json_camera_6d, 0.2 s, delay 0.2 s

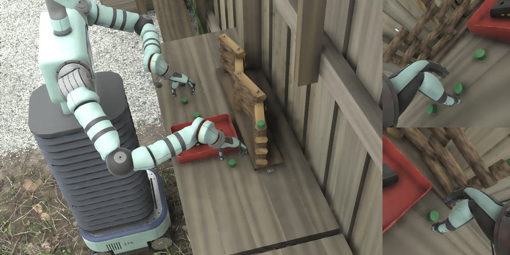R 148 102 1720, 11 69 71, 97 -22 6, 58, tips 12 4 105, 20 75 106, 5 75 106. L -32 -144 1985, 11 69 72, -97 22 -6, 58, tips 12 -4 104, 20 -75 106, 6 -74 105. Base. Camera 1372, -11 -69 -72
{"right": {"position": [0.148, 0.102, 1.720], "rotation": [-0.199, -0.688, 0.698, 0.974, -0.219, 0.062], "gripper": 0.058, "thumb": [0.012, 0.004, 0.105], "index": [0.020, 0.075, 0.106], "middle": [0.005, 0.075, 0.106]}, "left": {"position": [-0.032, -0.144, 1.985], "rotation": [0.196, 0.692, -0.695, -0.974, 0.217, -0.058], "gripper": 0.058, "thumb": [0.012, -0.004, 0.104], "index": [0.020, -0.075, 0.106], "middle": [0.006, -0.074, 0.105]}, "base": [0.000, 0.000, 0.000]}

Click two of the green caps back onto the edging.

{"right": {"position": [0.152, 0.125, 1.744], "rotation": [-0.199, -0.688, 0.698, 0.974, -0.219, 0.062], "gripper": 0.049, "thumb": [0.012, 0.008, 0.105], "index": [0.020, 0.072, 0.106], "middle": [0.005, 0.069, 0.106]}, "left": {"position": [-0.028, -0.120, 2.009], "rotation": [0.196, 0.692, -0.695, -0.974, 0.217, -0.058], "gripper": 0.047, "thumb": [0.012, -0.010, 0.104], "index": [0.020, -0.070, 0.106], "middle": [0.006, -0.068, 0.105]}, "base": [0.000, 0.000, 0.000]}
